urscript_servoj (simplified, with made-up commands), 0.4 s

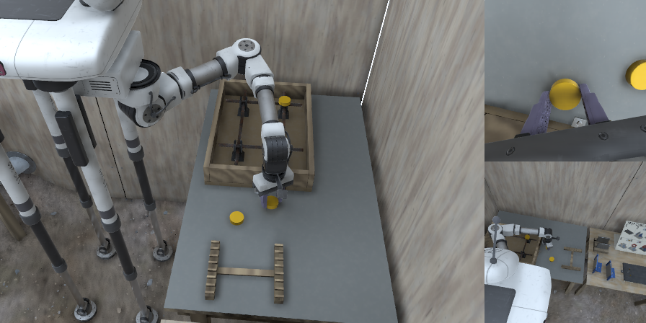R joints -45 95 98 124 91 80 -19, 626 -110 33, 1 0 -100, -86 -50 -1, 42. Torso joints 612. Base. Camera 596 -930 1070, -5 68 -73, 100 8 1
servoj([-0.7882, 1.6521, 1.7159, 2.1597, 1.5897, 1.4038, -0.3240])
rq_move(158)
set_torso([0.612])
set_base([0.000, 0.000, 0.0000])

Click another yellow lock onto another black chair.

servoj([-0.9036, 1.7578, 1.5259, 2.2245, 1.3956, 1.4904, -0.3563])
rq_move(181)
set_base([0.000, 0.000, -0.0001])
